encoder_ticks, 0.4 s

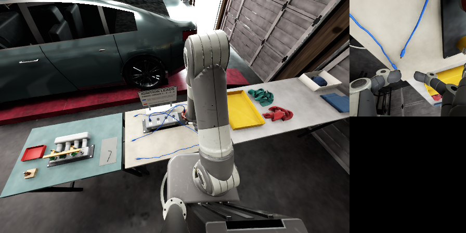R joints -17 35 -11 141 116 -23 -80, 389 -84 842, 2 -42 -91, 95 -26 15, 26, tips 0 -26 158, 30 125 157, 0 23 160, -30 125 157. Torso joints 797. Base. Camera 9 155 1652, 54 -2 -84, -3 -100 0
1856,2445,1921,3649,3362,1788,1138,26,0,-26,158,30,125,157,0,23,160,-30,125,157,797,0,0,2048

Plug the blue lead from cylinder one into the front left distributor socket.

2040,2477,1949,3635,3328,1951,1001,26,0,-26,158,30,125,156,0,23,160,-30,125,157,797,0,0,2048
